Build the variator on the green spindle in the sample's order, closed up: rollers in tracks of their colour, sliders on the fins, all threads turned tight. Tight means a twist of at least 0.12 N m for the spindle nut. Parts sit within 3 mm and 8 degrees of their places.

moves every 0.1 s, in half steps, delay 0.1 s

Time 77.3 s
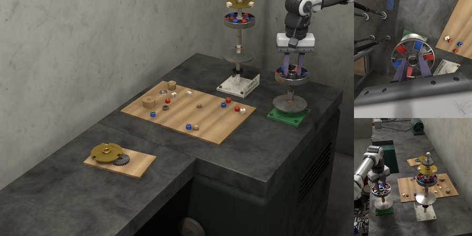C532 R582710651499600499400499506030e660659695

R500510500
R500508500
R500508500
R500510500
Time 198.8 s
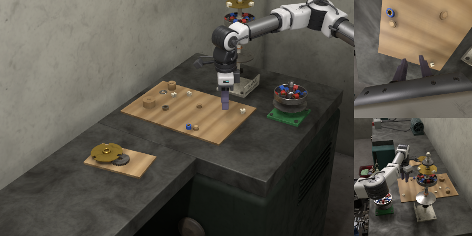C532 R527731638501600500503500600031e605672683

R403530474498498501500
R411526476
R423524480
R445518486
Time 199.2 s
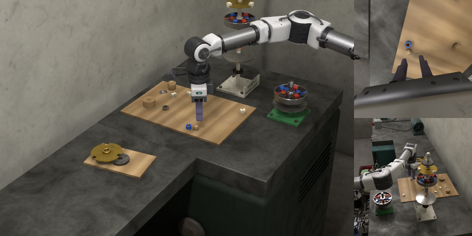C532 R504737632501600499501501600031e589677670

R467512492
R485504497
hold
hold
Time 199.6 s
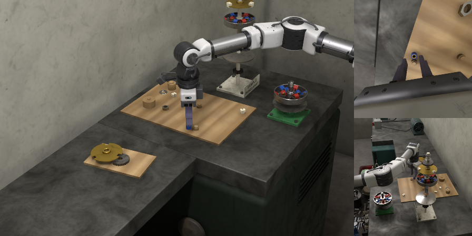C532 R498739630501600499501501600031e583679662

R499514503501500502500
R499528505
R499530505
R499524503
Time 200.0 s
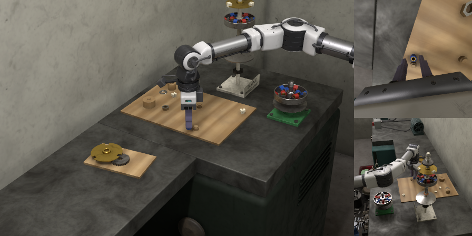C532 R498743631500600500501500600031e583680663

R500514500
hold
hold
R500500500500500500497
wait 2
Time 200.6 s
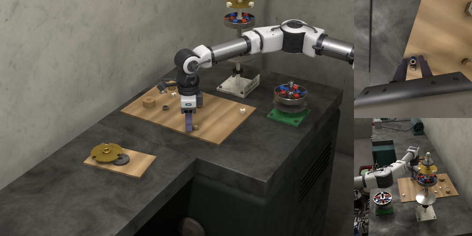C532 R498746631500600500501500600031e583682663

R500500500500500500497
hold
R500500500500500500497
hold
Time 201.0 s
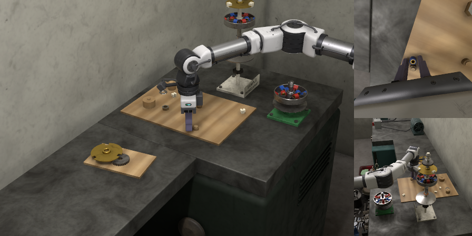C532 R498746631500600500501500600026e583682663

R500500500500500500497
hold
R500500500500500500497
hold
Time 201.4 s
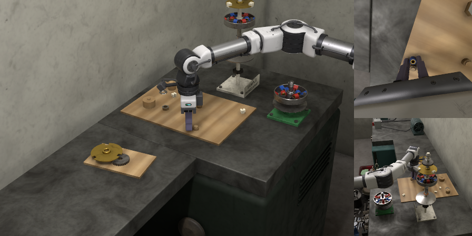C532 R498746631500600500501500600020e583682663

R500500500500500500497
hold
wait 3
R505474501
R518454503
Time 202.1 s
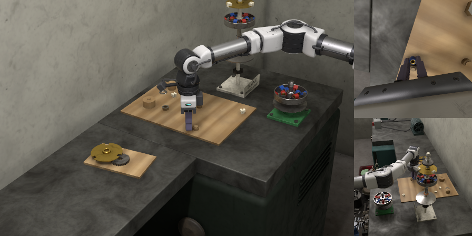C532 R498745631500600500501500600017e583682663

R550462510
R582484517e558490566
R597504519500500500500
R601516517
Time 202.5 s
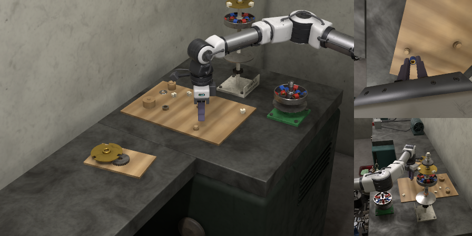C532 R511739634499600500501500600017e590678671

R596520517502500499500
R584518516
R560514511
R539510507
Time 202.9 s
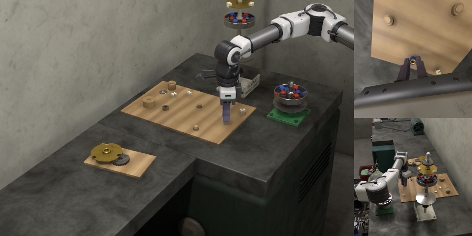C532 R530742637499600501501499600017e605677684

R520506502
hold
hold
hold
hold
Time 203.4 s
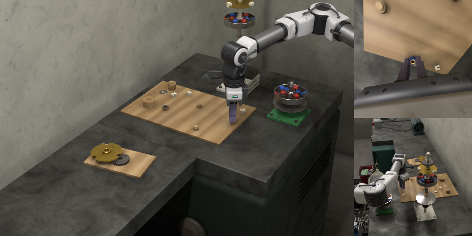C532 R533743638499600501501499600017e609677687

R500504500
R500508500
R500510500
R500508500
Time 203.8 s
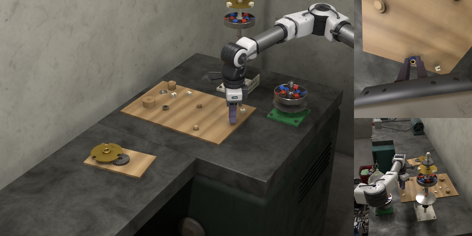C532 R533744638500600501501499600017e609678687

R500506500
R498506501
R498506501
R500500500
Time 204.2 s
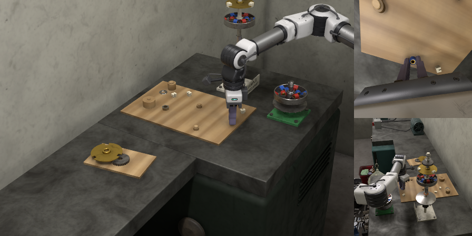C532 R533746638500600500501500600017e609679687

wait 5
R500500500500500500510
hold
hold
hold
hold
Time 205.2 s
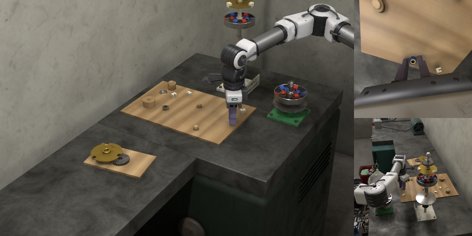C532 R533746638500600501501499600026e609679687

R500490500500500504500
R498476501501500513500
R498472501500500528500
R498480501499500542504
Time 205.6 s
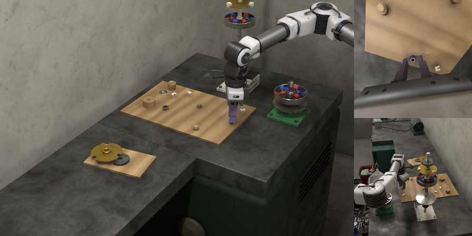C532 R533742638492600501501499600027e611677688

R498486501501500553500
R498488501501500557500
R497488499500498556500
R497490499499498554500
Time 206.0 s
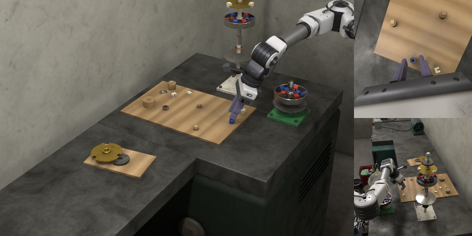C532 R533739638455589502502499600031e626678695

R498492501500500544500
R500494500500500532500
R500496500501500521500
hold
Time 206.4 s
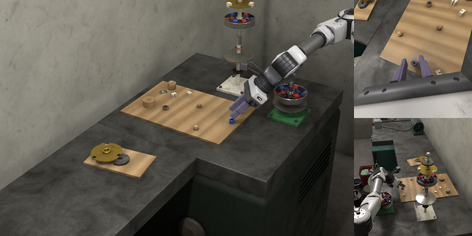C532 R533737638431572501501500600031e639688699

hold
hold
R500504500
R500508500
R502510499
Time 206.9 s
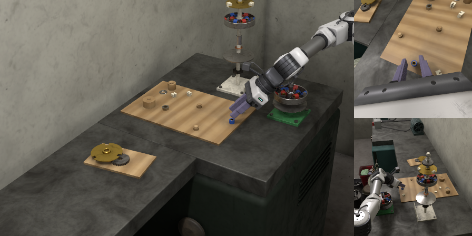C532 R533737638429571501501500600031e640690699

R502512499
R502512499
R502512499
R502512499
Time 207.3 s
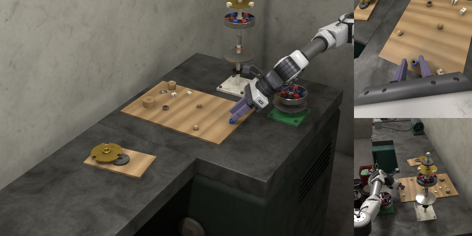C532 R533740637429571501501500600031e640692699

R500512500
R500510500
R500510500
R500512500
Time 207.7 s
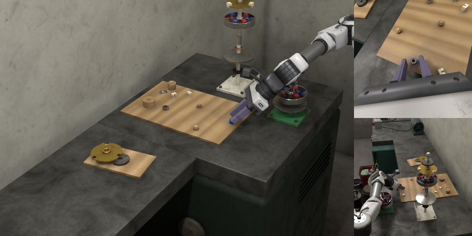C532 R533742637429571501501500600031e640694699

R500512500
R500512500
R500512500
R500500500
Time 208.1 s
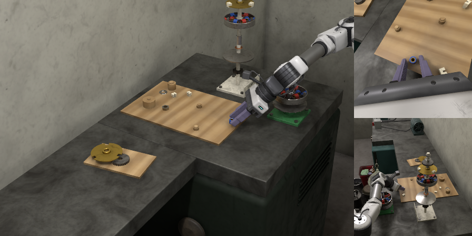C532 R533745637429571501501500600031e640695699

hold
hold
hold
hold
hold
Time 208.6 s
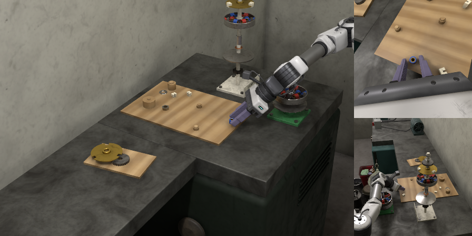C532 R533745637429571501501500600031e640695699

hold
R500500500500500500497
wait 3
R500502500500500500497
hold
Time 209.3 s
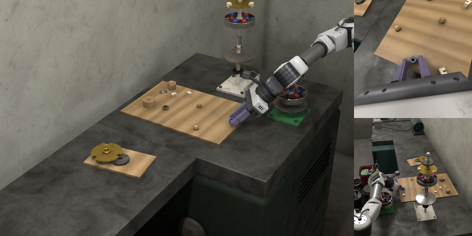C532 R533745637429571501501500600028e640695699

R501500502500500500497
hold
R500500500500500500497
hold
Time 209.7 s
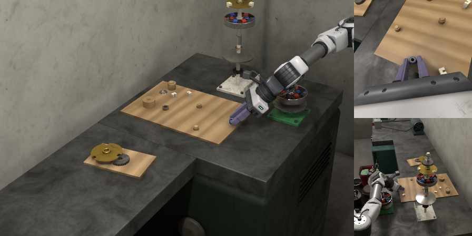C532 R533745637429571501501500600019e640695699

R500500500500500500497
hold
R498500501500500500497
hold
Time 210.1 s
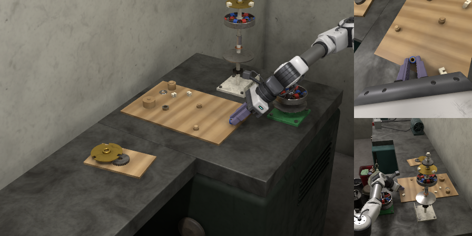C532 R533745637429571501501500600018e640696699

hold
hold
R499484498493502492500
R499470498486504485500
R500476496478508471500
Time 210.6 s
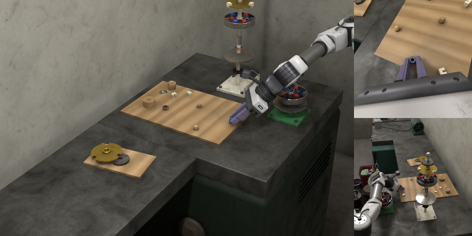C532 R533743637431572500502502600017e640694699

R499488494470514457500
R498496492466516450500
R500502493467516448500
R500504493468518447500
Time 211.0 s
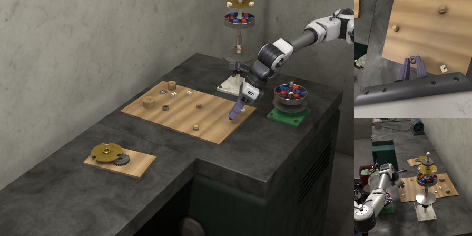C532 R533740637449586491512517598017e632687697

R499504491470520446500
R501506490475520445500
R500504493476518444500
R500504493478518443500
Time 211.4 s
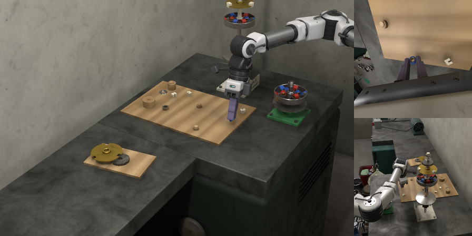C532 R532741635488596473538529588017e619687693

R500504493482518441500
R499504494484518442500
R499502494487518443500
R500502496490514448500
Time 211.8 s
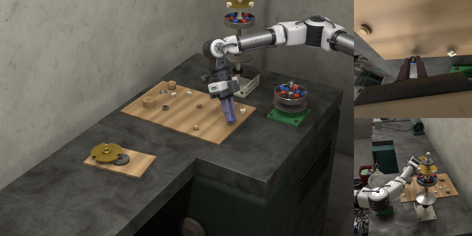C532 R532742633524587458561520577017e605688684

R498500497493510457500
R499500498494508471500
R500500500497504483500
R500500500499502491500e489496490
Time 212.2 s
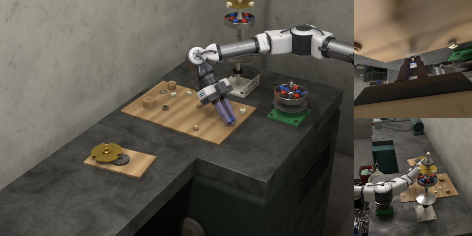C532 R532742633547573450571503570017e594692676

R499500498501500497500
R500500500
hold
hold
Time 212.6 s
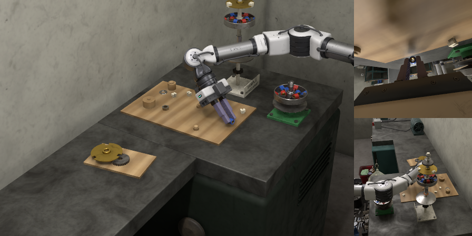C532 R532742633549571449572500570017e592691674

hold
R500502500
R500506500
R500510500
R500508500
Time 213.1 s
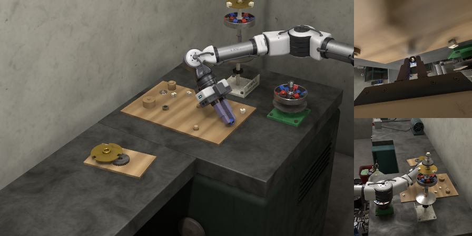C532 R532743633549571450572500570017e592691674

R500506500
R500506500
R498508501
R498508501
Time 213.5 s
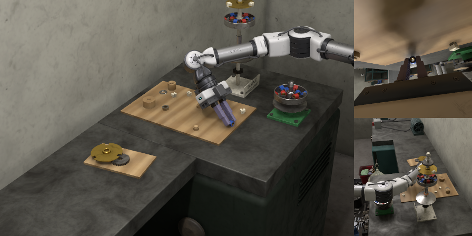C532 R532744633549571449572500570017e592692674

R500508500
R500500500
hold
hold
hold
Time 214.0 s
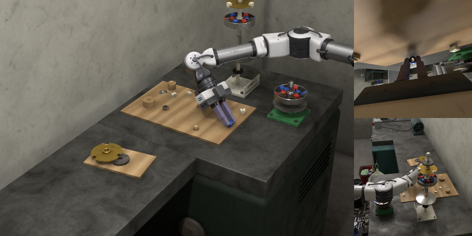C532 R532744633549571449572500570017e592693674

hold
hold
R500500500500500500510
hold
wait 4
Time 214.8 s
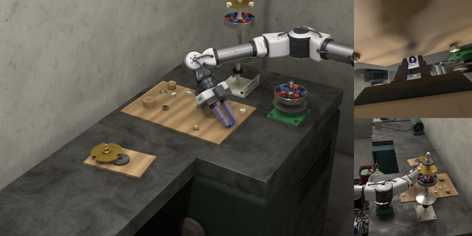C532 R532744633549571449572500570027e592693674

R500496500499498503500
R500484500499492510500
R500474500498484520500
R499478498495470531500
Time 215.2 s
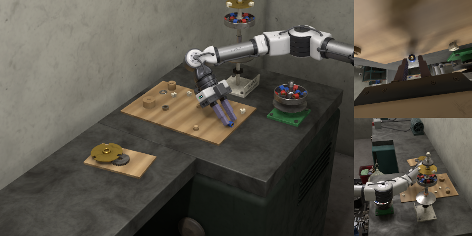C532 R532742633547573451568504573027e593692675

R499488498496460540500
R499494498498454543500
R500494500499452542500
R497496499500450539500
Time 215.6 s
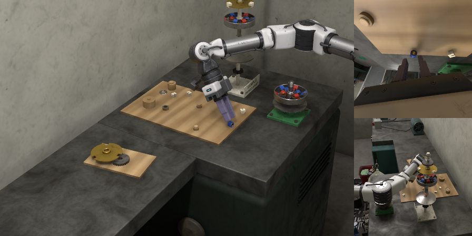C532 R532740632537585462539523589027e597688678

R497498499502450538500
R497498499502448536500
R498498501506446534500
R497498499508446533500
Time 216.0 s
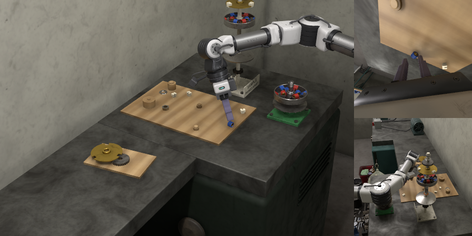C532 R531739632524594476495526596027e600686681

R497498499510446529500
R497498499512444528500
R497498499513444525500
R498498501515448521500
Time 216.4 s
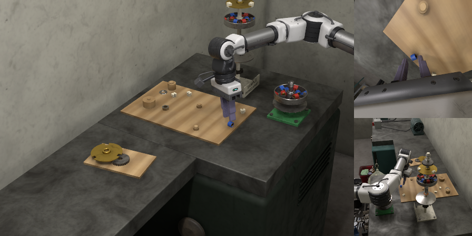C532 R531739632509599491451513586027e603683683

R498500501515458517500
R498500501508478509500
hold
R500500500500500500500
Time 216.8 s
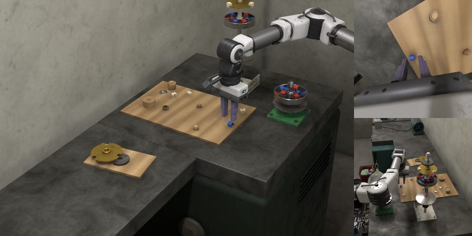C532 R530738632500600500430500572027e605681684

hold
R501504497
R501514495
R502524492
R501526495
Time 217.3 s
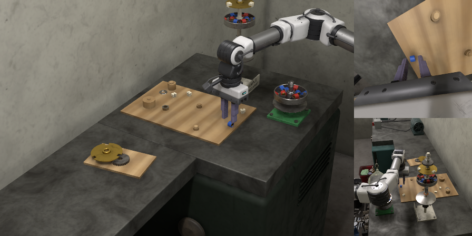C532 R531740632500600500430500572027e604681684

R501520497
R502512499
R500504500
hold
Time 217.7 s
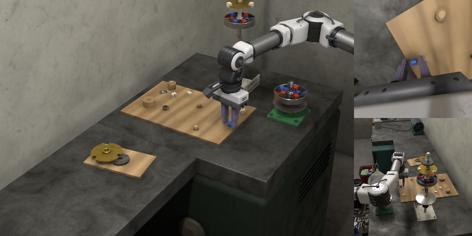C532 R531744631500600500430500572027e604683684

R500500500500500500497
hold
hold
R500500500500500500497
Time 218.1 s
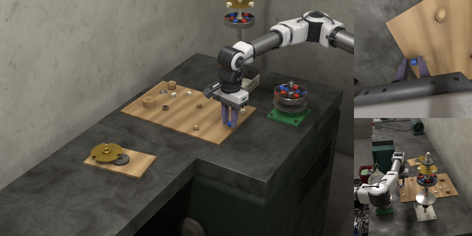C532 R531744631500600500430500572024e604683684

hold
R500500500500500500497
hold
R500500500500500500497
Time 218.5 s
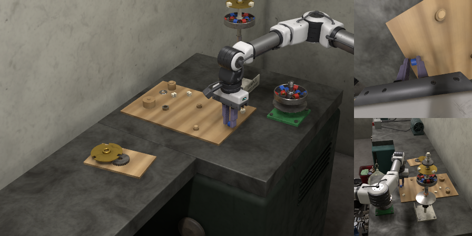C532 R531744631500600500430500572019e604683684

hold
R500500500500500500497
hold
R500500500500500500497
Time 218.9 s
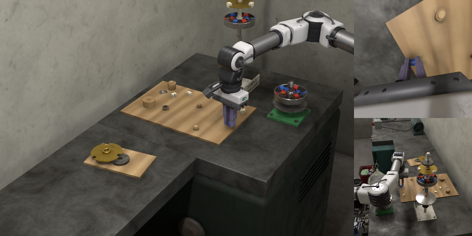C532 R531744631500600500430500572014e604683684

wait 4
R511476503500498500500
R527452507502496499500
R555442514502492499500
R576444522500490500500
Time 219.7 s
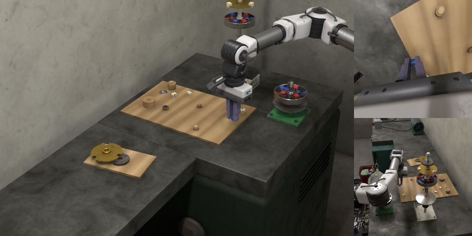C532 R535737632500600500429500570013e606680685

R589448524500488500500
R591450525500486500500e581484536
R591450525500486500500e580488529
R592452527501486497500
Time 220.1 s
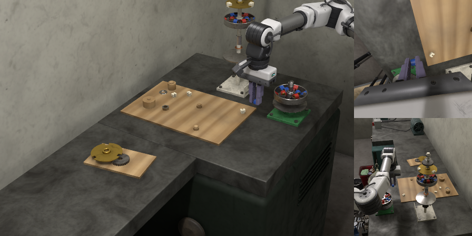C532 R554726637499600500422499563013e622675693

R591464525501486497500
R586480524499488498500
R568498518499492498500
R547510512499494498500
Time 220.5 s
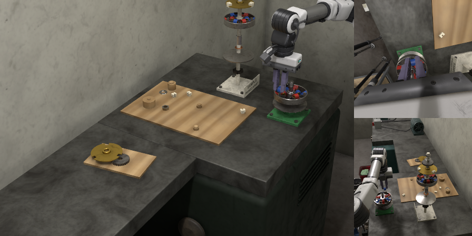C532 R571719642499600501417499556013e641673698

R522512506
hold
hold
R500500500502500499500
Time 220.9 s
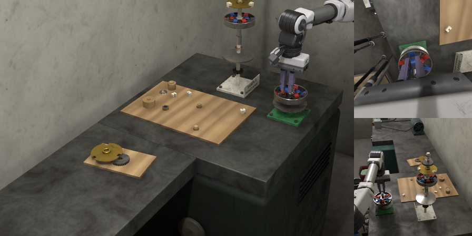C532 R577721643500600500416500554013e647675699

hold
R503504501500498500500
R503508501
R503510501500498500500
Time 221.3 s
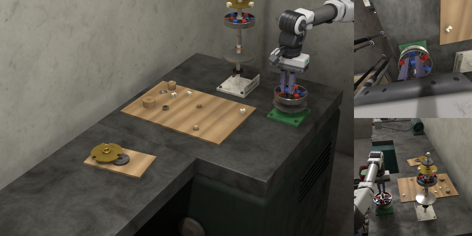C532 R577721643500600501415500553013e647675699

R503512501500496500500
R504512502
R503510501
R501508502
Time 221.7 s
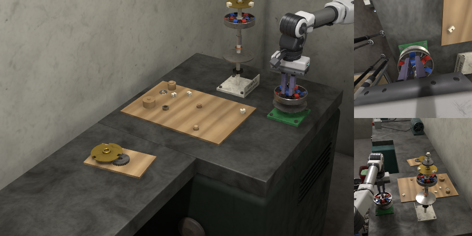C532 R578724644500600500414500551013e648677699

R500508500
R500508500
R500506500
R500506500
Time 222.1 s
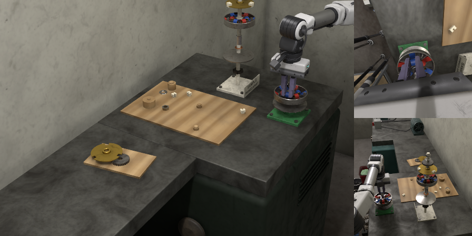C532 R578726644500600500414500551013e648678699

R500506500
R500506500
R500506500
R500506500
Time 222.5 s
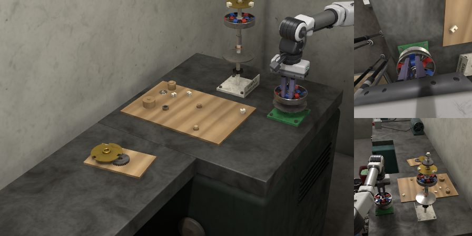C532 R578727644500600500414500551013e648678699

R500506500
R500500500
hold
hold
